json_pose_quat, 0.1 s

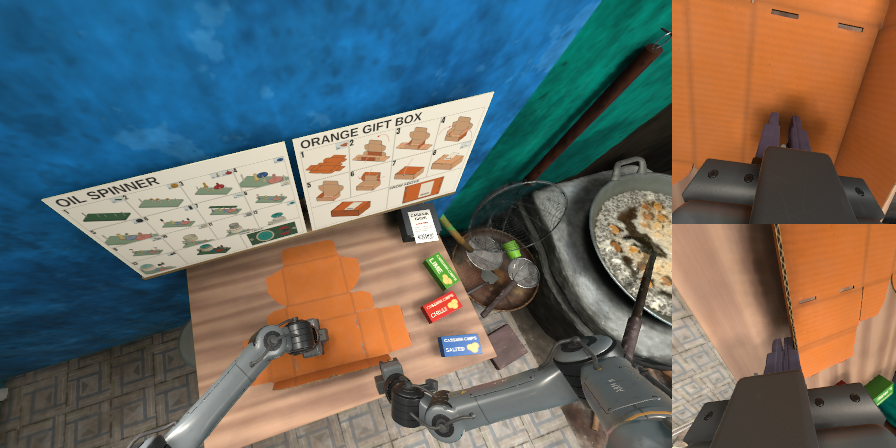R 167 -144 889, 36 1 -93, 93 1 36, 3. L 280 25 867, 0 -20 -98, -100 1 0, 16. Base. Head -12 66. Camera 218 -12 1842, 40 -8 -91, -21 -98 0
{"right": {"position": [0.167, -0.144, 0.889], "rotation": [0.126, 0.690, 0.701, 0.131], "gripper": 0.003}, "left": {"position": [0.280, 0.025, 0.867], "rotation": [0.072, 0.700, -0.707, 0.072], "gripper": 0.016}, "base": [0.000, 0.000, 0.000], "head": [-0.210, 1.151]}

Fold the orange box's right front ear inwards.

{"right": {"position": [0.207, -0.136, 0.883], "rotation": [0.118, 0.691, 0.703, 0.120], "gripper": 0.006}, "left": {"position": [0.275, 0.026, 0.854], "rotation": [0.076, 0.699, -0.707, 0.071]}}
